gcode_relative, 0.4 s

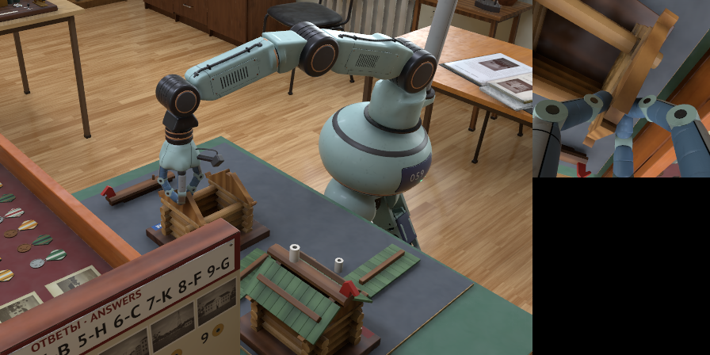R -119 -703 152, 1 -3 -100, -3 -100 3, 9, tips 0 -18 147, 7 7 144, -7 7 144. Base. Camera 888 -1419 965, -61 60 -53, 69 72 2

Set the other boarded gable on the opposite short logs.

G91 G1 X0.0 Y0.1 Z4.8 A0.0 B0.0 C0.0 S0.0
